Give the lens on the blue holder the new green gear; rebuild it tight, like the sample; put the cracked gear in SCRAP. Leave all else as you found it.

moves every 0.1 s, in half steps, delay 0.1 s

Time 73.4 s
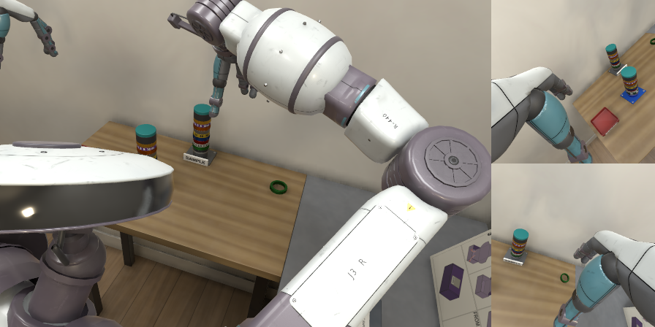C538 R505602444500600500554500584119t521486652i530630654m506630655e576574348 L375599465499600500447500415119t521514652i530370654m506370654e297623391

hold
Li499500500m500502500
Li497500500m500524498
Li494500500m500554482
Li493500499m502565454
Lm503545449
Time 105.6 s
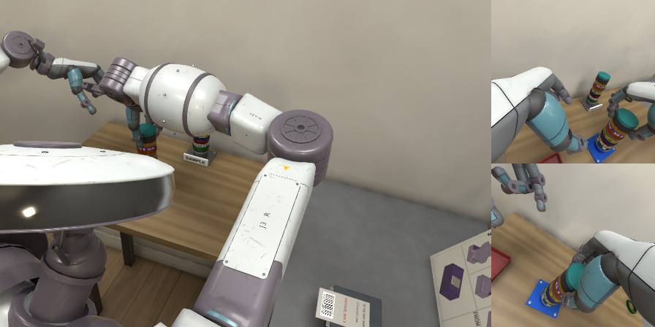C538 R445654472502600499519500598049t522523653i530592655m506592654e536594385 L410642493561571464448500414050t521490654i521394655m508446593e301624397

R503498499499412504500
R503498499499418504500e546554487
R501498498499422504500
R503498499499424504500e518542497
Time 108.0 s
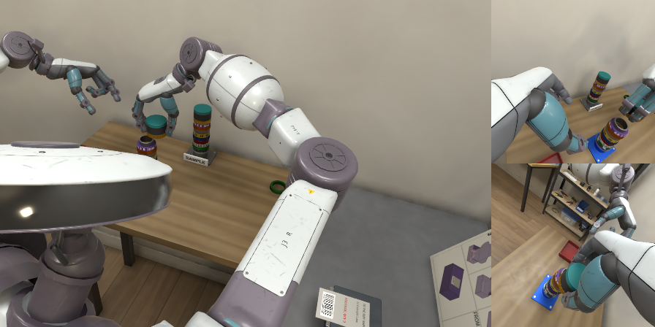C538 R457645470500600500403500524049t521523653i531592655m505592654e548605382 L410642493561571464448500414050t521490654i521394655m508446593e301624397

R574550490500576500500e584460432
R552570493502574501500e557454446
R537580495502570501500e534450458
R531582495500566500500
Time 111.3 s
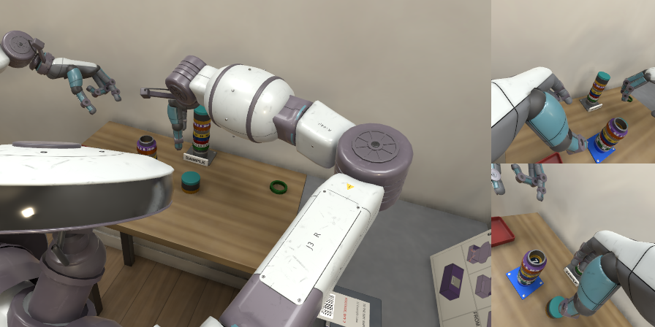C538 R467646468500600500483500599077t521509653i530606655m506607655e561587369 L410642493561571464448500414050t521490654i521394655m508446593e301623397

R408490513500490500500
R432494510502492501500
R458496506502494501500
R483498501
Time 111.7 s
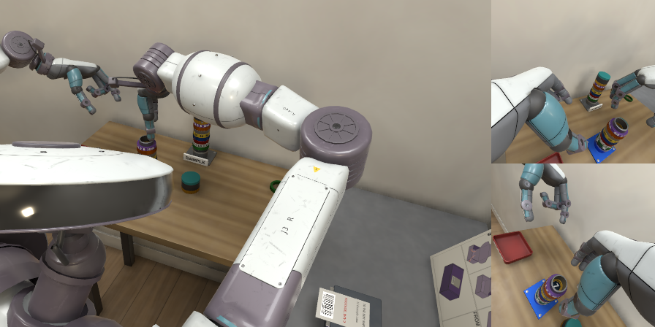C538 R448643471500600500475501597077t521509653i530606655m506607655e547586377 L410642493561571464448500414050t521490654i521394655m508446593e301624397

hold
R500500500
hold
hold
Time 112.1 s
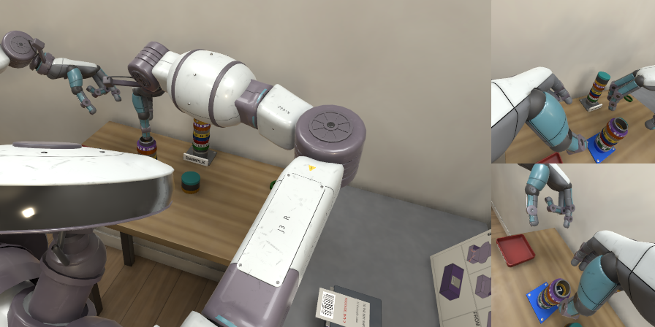C538 R446643472500600500474500597077t521509653i530606655m506607655e546586378 L410642493561571464448500414050t521490654i521394655m508446593e301624397

hold
R500514500e500500500
R500530500e499508504
R499552502e500522508
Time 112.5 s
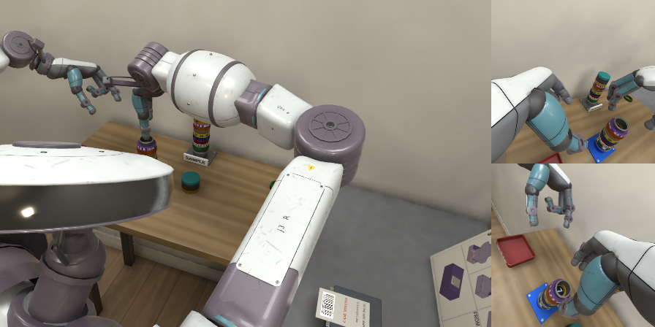C538 R446644472500600500474500597077t521509653i530606655m506607655e546586378 L410642493561571464448500414050t521490654i521394655m508446593e301624397

R499572502e503534509
R500582500e503540511
R500582500e503538509
R500576500e504536508
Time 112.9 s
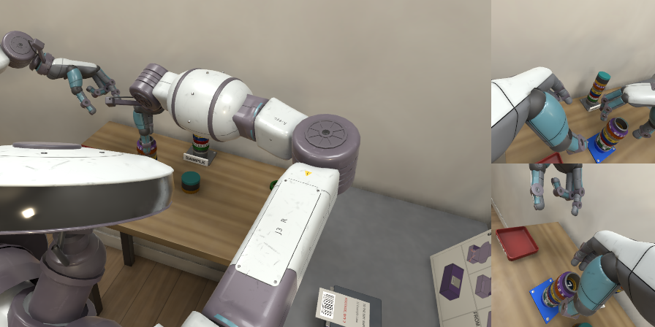C538 R445658472500600500474500597077t521509653i530606655m506607655e546593380 L410642493561571464448500414050t521490654i521394655m508446593e301624397

R498570499t500501500i500499500m500498500e501540511
R500556500t500505500i500496500m500495500e503530505
R500542500m500495500e501522504
R500530500t500504500i500496500m500495500e499516504
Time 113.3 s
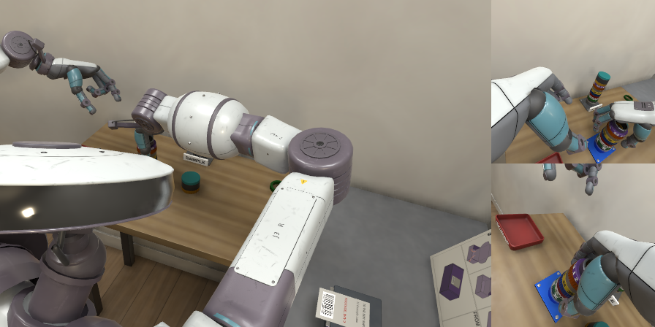C538 R445673472500600500474500597073t521511653i530605655m506604655e547600382 L410642493561571464448500414050t521490654i521394655m508446593e301624397

R501526498t500504500i500495500m500495500e501516503
Rm500495500e500502500
R502506501t500503500i500495500m500494500
Rt500504500i500495500m500494500
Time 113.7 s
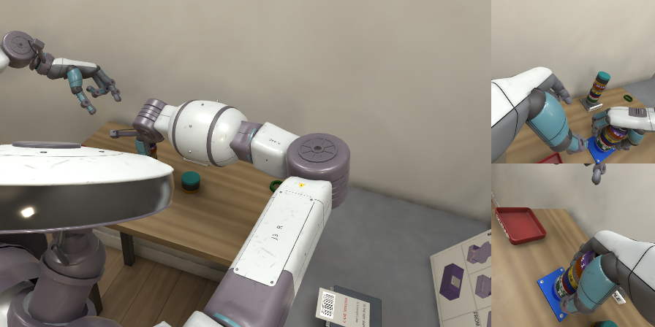C538 R445679472500600500474500597062t522516653i530599655m506598655e547603382 L410642493561571464448500414050t521490654i521394655m508446593e301623397

Rt500504500i500495500m500494500
R500500500t500504500i500494500m500494500
Rt500504500i500494500m500494500
Rt500499500i500494500m500499500
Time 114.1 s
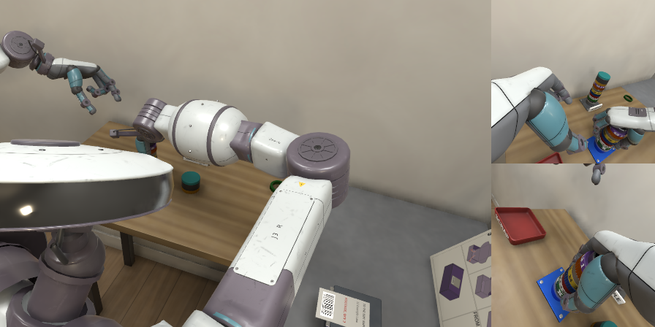C538 R445678472500600500474500597051t522520653i529593655m506590655e547603382 L410642493561571464448500414050t521490654i521394655m508446593e301623397

Rt500504499i500498499m500498499
Rt500511498i500495498m500497498
Rt501518497i500491498m500495498
Rt501518497i500490498m500494498
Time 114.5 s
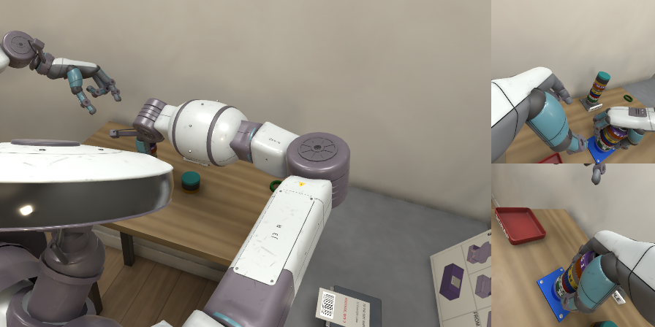C538 R445679472500600500474500597048t522521653i530590654m506589654e546603382 L410642493561571464448500414050t521490654i521394655m508446593e301623397

Ri500489498m500493498
R500496500
R500490500
R500482500
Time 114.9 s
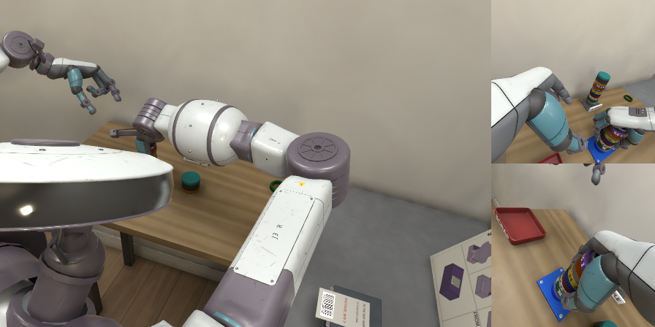C538 R445678472500600500474500597047t522522653i530590654m506589654e547603382 L410642493561571464448500414050t521490654i521394655m508446593e301623397

R500478500
R500480500
R500486500
R500492500
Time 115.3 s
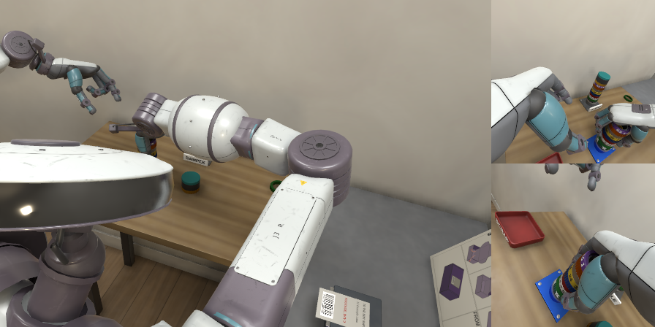C538 R445674472500600500474500597047t522522653i530590654m506589654e547601382 L410642493561571464448500414050t521490654i521394655m508446593e301623397

hold
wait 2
R500492500
R500484500
R500468500
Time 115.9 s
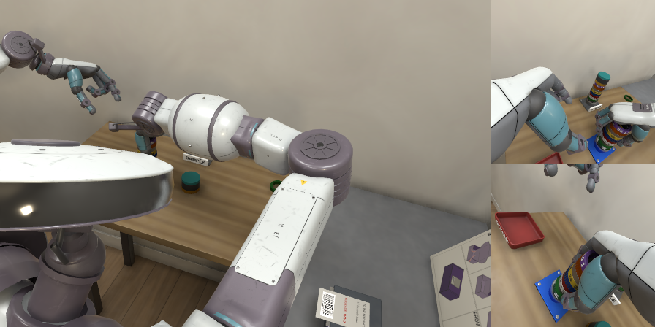C538 R445673472500600500474500597047t522522653i530590654m506589654e547601382 L410642493561571464448500414050t521490654i521394655m508446593e301623397

R498456499e500474494
R500444500e498468493
R500438500e496464492 L501500498i500501500
R500438500 L508506496t500498500i500502500
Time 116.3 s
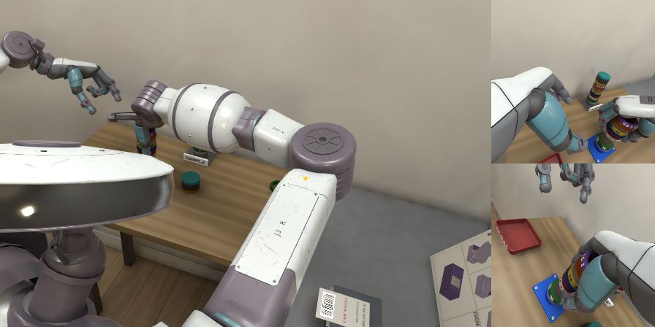C538 R445665472500600500474500597047t522522653i530590654m506589654e547596381 L410642493561571464448500414050t521490654i521394655m508446593e301624397

R500438500 L516516490t501493500i501508500m500500497
R501442496 L531536480t501500500i500501500m501500500
R506446494500504500500e501470490 L544550474i500498500m500500501
R515460486500510500500e509468484 L552560468
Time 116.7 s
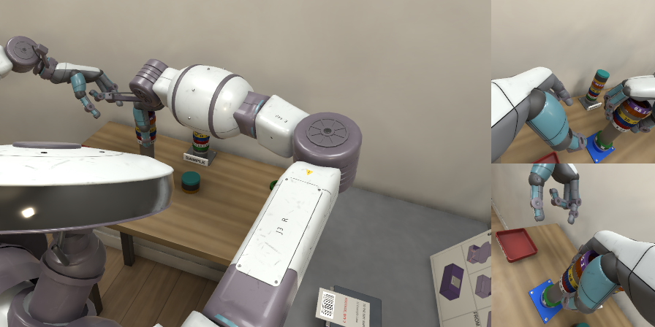C538 R446652472500600500474500597047t522522653i530590654m506589654e547590379 L414646491561571464448500414043t521486654i522399655m508446591e300624397

R529474475500516500500e517470480 L555564465
R541484462500522500500e530468470 L557566463
R550488455498528499500 L557564463
R553490450498530499500 L557564463
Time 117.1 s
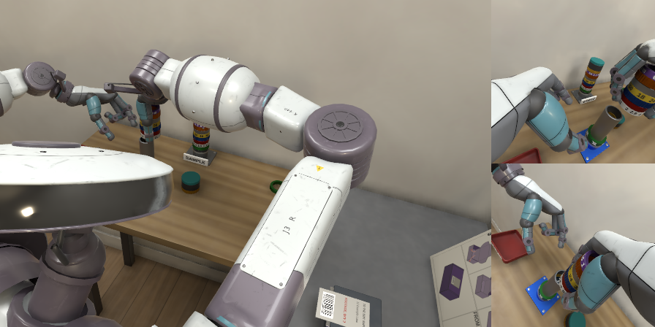C538 R451645466500600500486500599047t522522653i530590654m506589654e550583374 L426660484561571463448500415048t522489654i521395655m508446593e301624397

R553492450498530499500 L555564465
R553492452501530498500e530468463 L547556469
R553490452501530498500e526464462 L537544476i500501500
R553490450498530499500e526470464 L531536480t499497500i500504500
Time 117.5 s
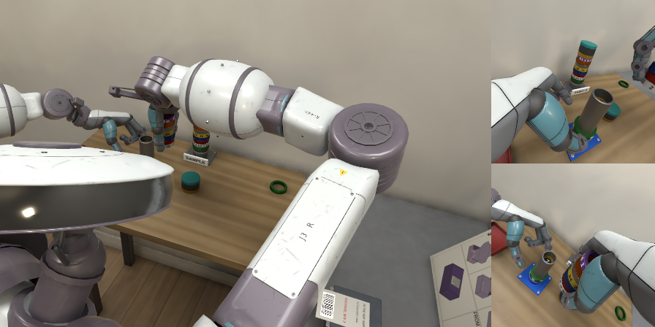C538 R463644456500600501508499600047t522522653i530590654m506589654e558577367 L437673476561571463448500415048t522489654i521395655m508446593e303625400

R553490450498530499500e525476466 L529532482
R555492450498532499500e523476465 L524528484i500505500
R553492450498532499500e521476465 L516520490t500497500i500505500
R551490449498530499500e527490468 L508510494i500505500
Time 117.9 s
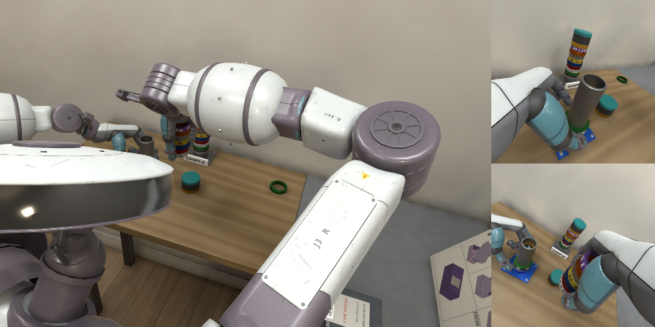C538 R474642445499600501531499595047t522522653i530590654m506589654e564572358 L444680472561571464448500414044t521487654i521399655m508446593e305625403

R553488450499530497500e534516477 Lt500497500i500505500
R555490450497530497500e532516478 Lt500497500i500505500
R555492450496530499500e525500472 Lt500496500i500505500
R553490452498530499500e521486467 Lt500496500i500500499
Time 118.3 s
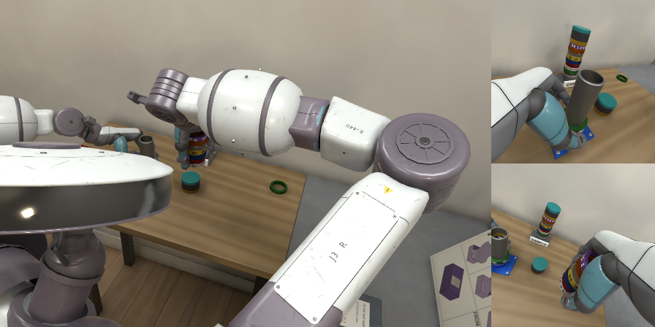C538 R486640434500600501552500586047t522522653i530590654m506589654e571573352 L445682472561571464448500414038t521484654i522405655m508446593e305625404

R551490449498532499500e519484466 Lt500496500i500499500
R551490449499532497500e519484466 Lt501497499i501505499
R551492451499530497500e519486466 Lt501492499i501513499m500500497
R546492460498526499500e516488469 Lt501486498i502519497m500501496
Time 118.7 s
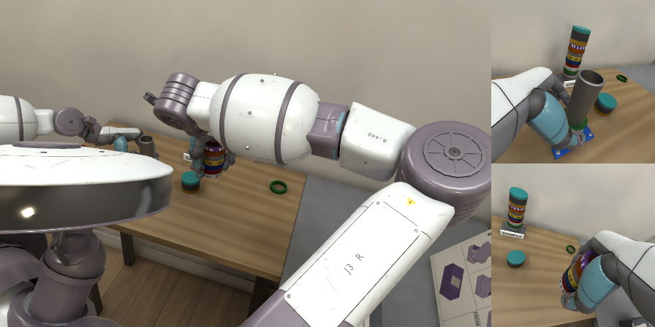C538 R497638422500600501570500571047t522522653i530590654m506589654e577570344 L445682472561571464448501414034t521480654i522405655m508446593e305625404

R538494466498520499500e515492473 Lt501485498i502519497m500500496
R524494476498514499500e507494483 Lt501483498i503519497m500500496
R515496486498510499500 Lm500500496
R506498494 Lt501483497m500500496
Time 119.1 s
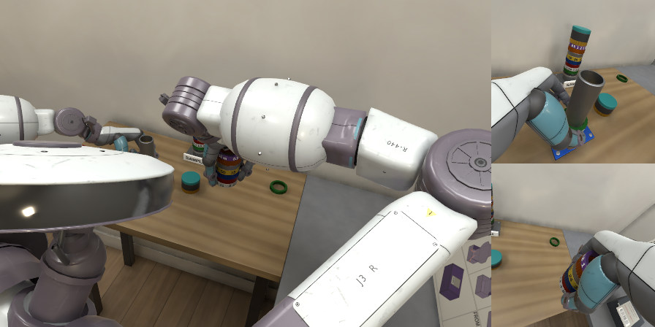C538 R506637415499600501581500559047t522522653i530590654m506589654e580568338 L445682472561571464448501414032t521480653i522408655m508446588e305625404

Lm500500496
hold
Lm501500496
Rt500517497i499489498 L500498500
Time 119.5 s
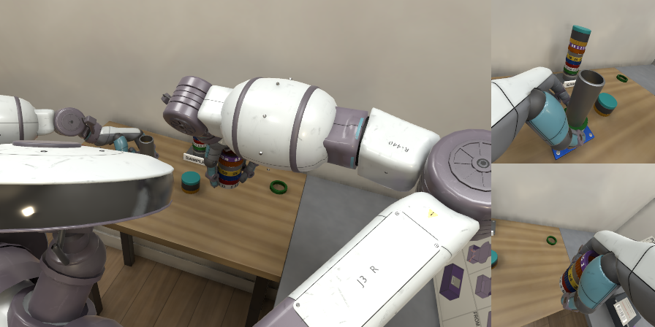C538 R507637414500600500582500557047t522522653i530590654m506589654e581568337 L445682472561571464448501414032t521479653i522408655m508446583e305625404

L500488500
L500474500m500499498
L501454498
L501438498
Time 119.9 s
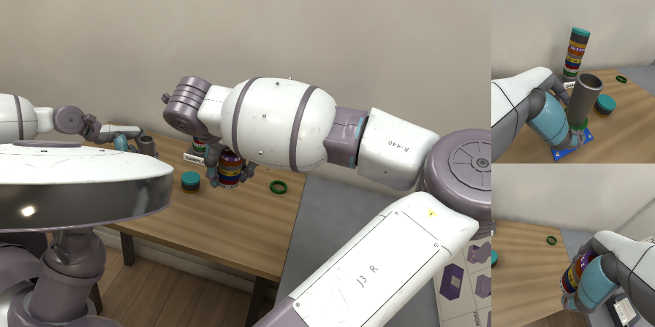C538 R506637414500600500582500558047t521522653i529590654m506589654e581568337 L445679472561571464448500414032t521480653i522408655m509445579e305625404

L500430500
L500428500
L500430500498502499500
L500432500
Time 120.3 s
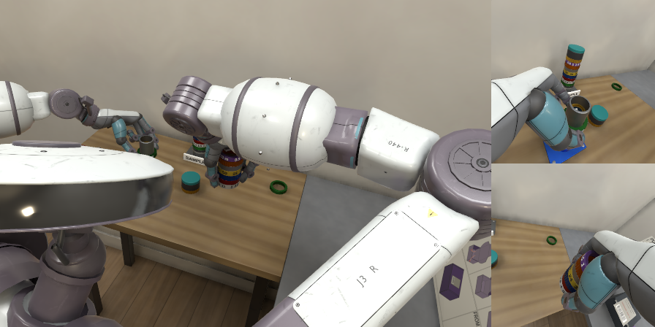C538 R506637414500600500582500558047t521522653i529590654m506589654e581568337 L445665472561571464449501414033t521480653i522408655m509445578e304624402

L498432499
L493436502500502500500
L474456509501510503500
L453478517503516503500
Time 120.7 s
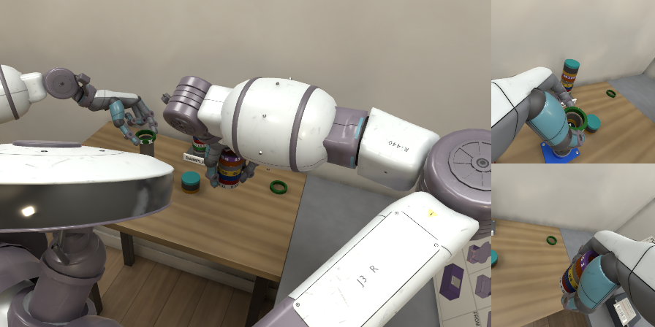C538 R507637414500600500582500558047t521522653i529590654m506589654e581568337 L444651472560571463448500415033t521480653i522408655m509445578e304623402

L432498525503524503500
L415512530503530505500
L413530530505532506500
L418548529505532506500t503483498
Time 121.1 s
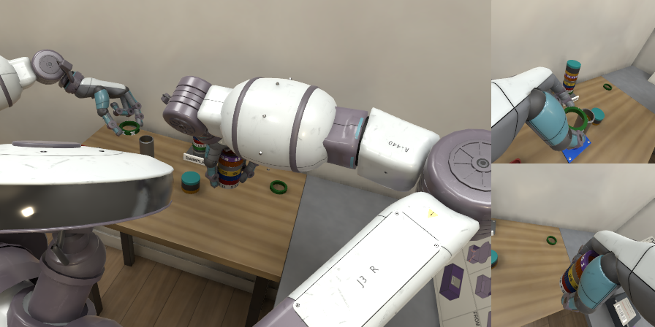C538 R506637414500600500582500558047t521522653i529590654m506589654e581568337 L430649476551573455434500425033t521480653i522408655m509445578e303623401

L423560526505530506500
L425566527505528506500
L425570525505528504500
L427568525505528504500
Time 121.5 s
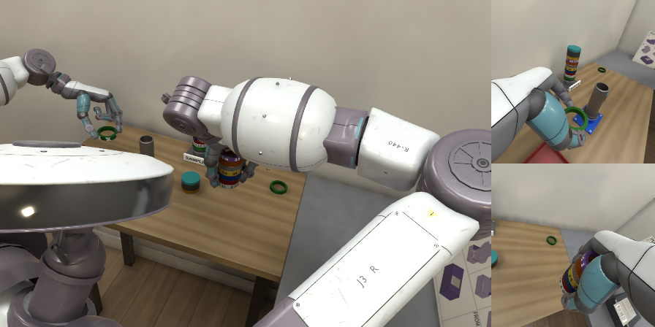C538 R506637414500600500582500558047t521522653i529590654m506589654e581568337 L412661482538577448419500441033t522480653i522409655m509445578e305623403

L432564523505526506500
L440556519505522506500
L456540514503516503500
L474524509501510503500
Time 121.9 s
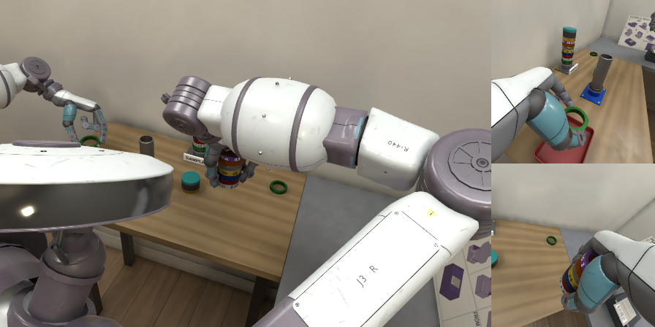C538 R506637414500600500582500558047t521522653i529590654m506589654e580568337 L397674487527579445410501457033t522480653i522409655m509445578e308623408

L489510503501506503500
L497504501
hold
hold
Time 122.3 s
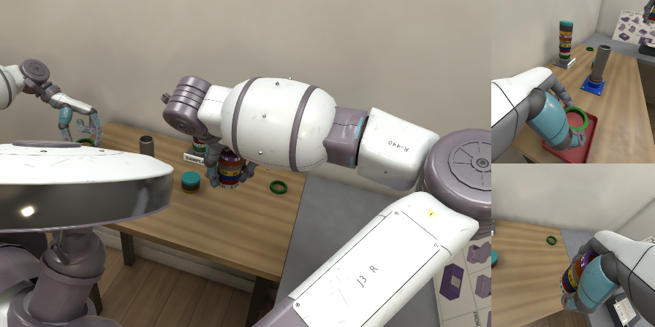C538 R506637414500600500582500558047t521522653i529590654m506589654e580568337 L393677488523580444407501462033t522480653i522409655m509445578e310623410

L502510494
L505522491
L505536491
L504544493
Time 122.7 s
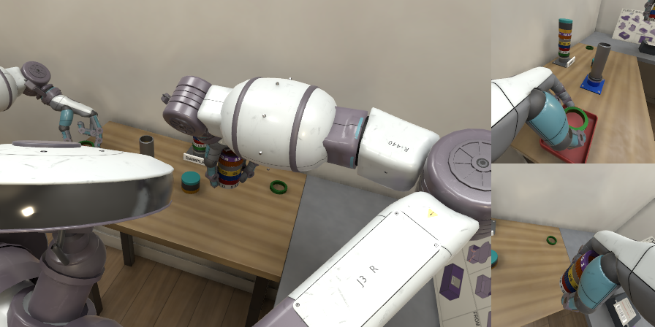C538 R506637414500600500582500558047t521522653i529590654m506589654e581568337 L394680487523580444407500462033t522480653i522409655m509445578e309623409

L504544495
L501538498
L500526500
L500516500
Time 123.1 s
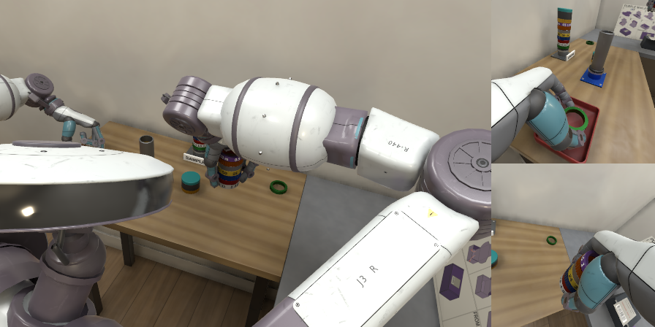C538 R506637414500600500582500558047t521522653i529590654m506589654e581568337 L394689486523580444407500462033t522480653i522409655m509445578e310624410

hold
L499506497
Lt499482497i502518496
hold
L500500500
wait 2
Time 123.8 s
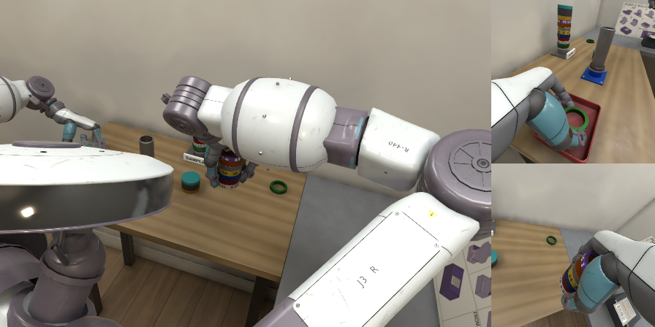C538 R506637414500600500582500558047t521522653i529590654m506589654e581568337 L395690486523580444407500462033t523481653i522409655m509445578e311624411

hold
L500500500
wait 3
Lt499483498i502517497
L498504499t500492499i501508499
L498506499t501500500i501500500
Lt500501500i500499500
hold
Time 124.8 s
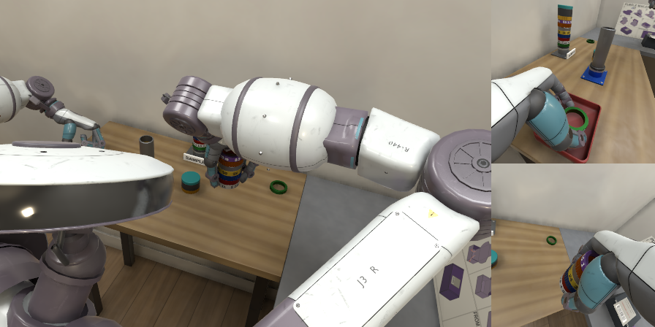C538 R507637414500600500582500558047t521522653i529590654m506589654e581568337 L394690486523580444407500462035t524482653i522408655m509445578e310624411

L501492498t499501500i499499500
L503472499t499502500i499498500
L508442500500498500500t499504500i499496500
L520420502500494500500t499502500i500497500m500501503
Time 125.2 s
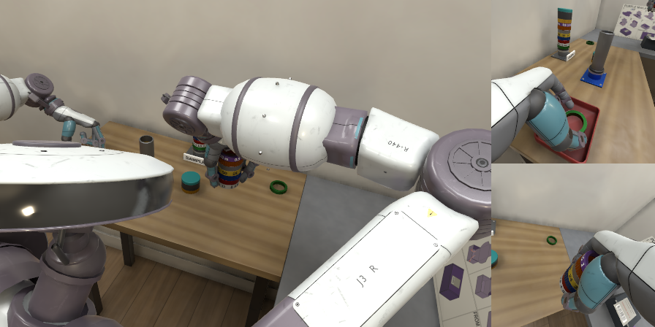C538 R506637414500600500582500558047t521522653i529590654m506589654e581568337 L395686486523580444408500462038t523484653i521406655m509445578e310623410

L546416502498488499500t499503500i500494500m500500507
L568424504498482499500t499505500i500492500m499501510
L580432506498480499500t499504500m499501509
L582436507497478497500t499501500m500500506
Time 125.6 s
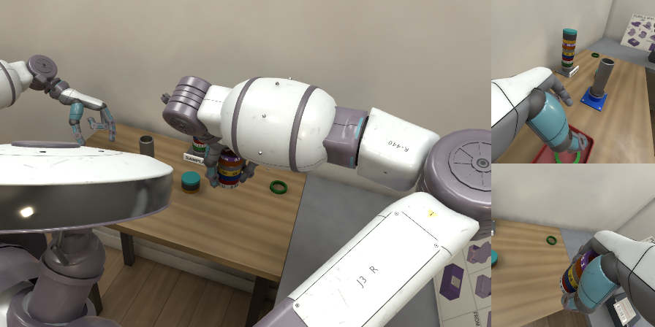C538 R506637414500600500582500558047t521522653i529590654m506589654e581568337 L406669487529579446412500452046t522488653i521398655m509446587e309622409

L584436505497478497500m500499504
L584434505499478497500t500499500
L582434505499478497500
L582436505499478497500
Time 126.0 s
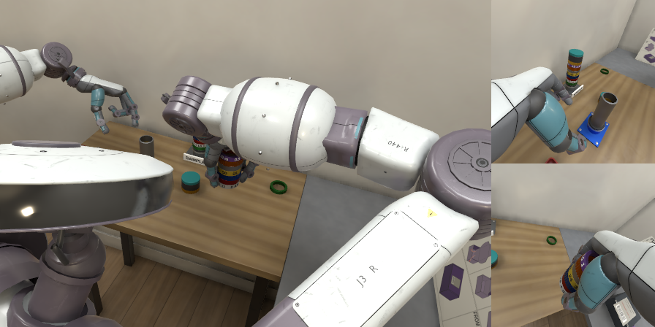C538 R506637414500600500582500558047t521522653i529590654m506589654e580568337 L424655488538578450421499439047t521488653i521396655m508445592e311619412

L585436503499478497500
L585438503499476497500e518486522
L587444502499476496500
L590454499499476496500
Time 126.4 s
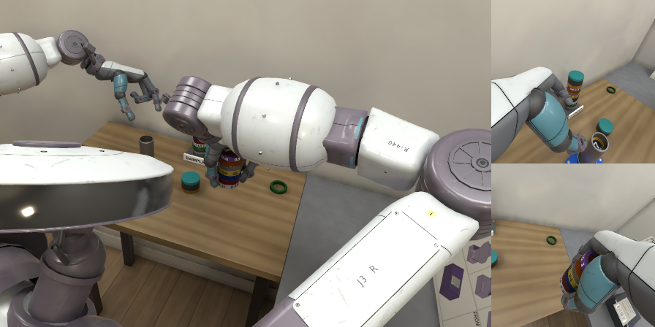C538 R506637414500600500582500558047t521522653i529590654m506589654e580568337 L443641489547577457433499426047t521488653i521396655m508445593e316615416

Rt499517498m501493499 L597464497499474497500
L600476494499472497500
L604492488499470497500
L603508484499470496500
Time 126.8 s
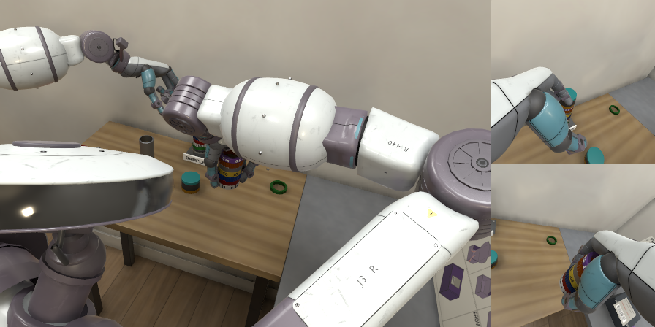C538 R506637414500600500582500558047t520522653i529589654m506589655e580568337 L465634489556576466448499414047t521488653i521396655m508445593e323609422

L600524481499472496500e546474533
L596538480499474497500e555480538
Rt502518497 L591554478501474498500e561484540
L587564475501474498500e563490541
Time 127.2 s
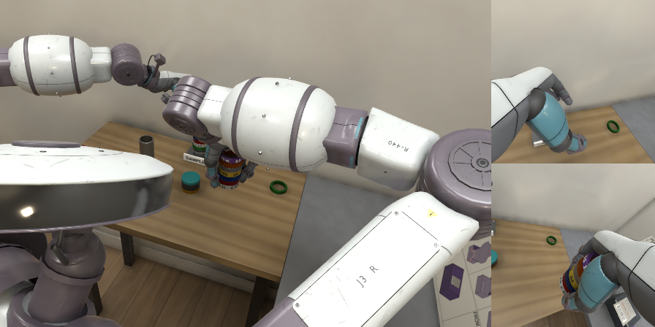C538 R506637414500600500582500558047t520522653i529589654m506589655e580568337 L487640485563574477467499406047t521488653i521396655m508445593e333603430

L584568474499476497500
L579570474499476497500
L579572476501476498500
L579572474500476500500
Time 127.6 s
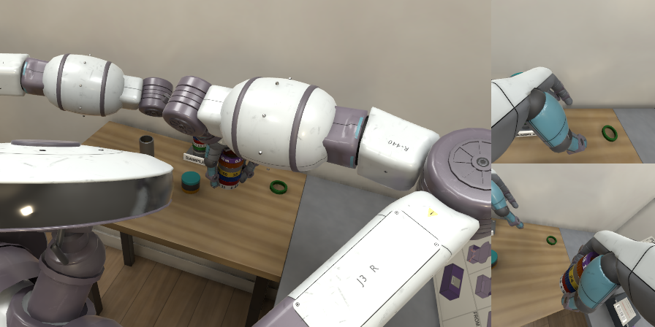C538 R506637414500600500582500558047t521522653i529589654m506589655e580568337 L505654480568572489485500401047t521488653i521396655m508445593e348602439

L581572475500476500500
Re501500498 L581570477501476498500e605536541
L576566478501476498500e608544536
L570562478501478498500e604536528
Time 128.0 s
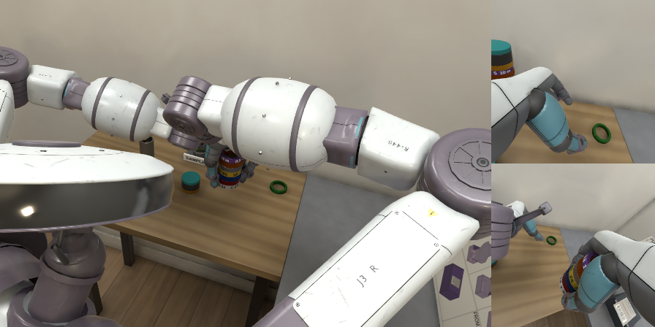C538 R507637414500600500582500558047t521522653i529589654m506589655e580568337 L522669476570571501502500400047t521488653i521396655m508445593e369607448

L553546483501484498500e580524519
L533528489500490500500e551514510
L514514496500494500500
hold
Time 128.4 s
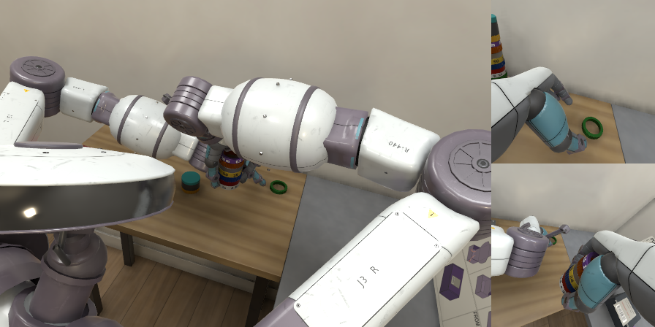C538 R507637414500600500582500558047t521522653i529589654m506589655e580568337 L533677473570571508512499401047t521488653i521396655m508445593e386613452

hold
hold
L510506501t500498500i500501500
L524512503t500497500i500502500
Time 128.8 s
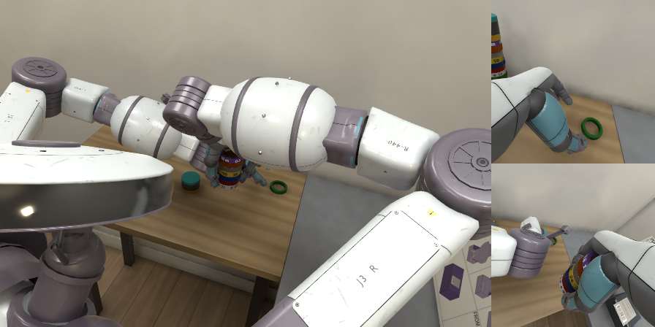C538 R506637414500600500582500558047t521522653i529589654m506589655e580568337 L533677473570570509513500401047t521488653i521396655m508445593e387613452

L546522508t501492500i501507500m500501498
L561530513t500499500i501500500m500501500
L562538511i500499500m500500501
L551540510t500501500i499500500
